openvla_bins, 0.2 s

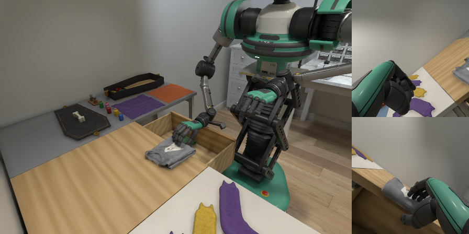R 29 124 908, -51 86 -10, -51 -39 -77, 44, tips 15 18 125, 21 77 126, 4 77 126, -12 78 122, -28 77 110. L 227 9 698, -44 89 14, 71 25 66, 0, tips 21 -44 80, 17 -47 124, 6 -44 74, -10 -40 66, -23 -38 60. Base. Camera 1330, -5 -87 -50

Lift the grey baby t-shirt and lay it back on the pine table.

127 129 127 128 128 128 101 128 130 127 128 128 128 128 130 128 128 127 128 128 127 128 128 128 128 128 128 128 0 128 128 128 128 128 128 128 128 128 128 128 128 128 128 128 128 128 128
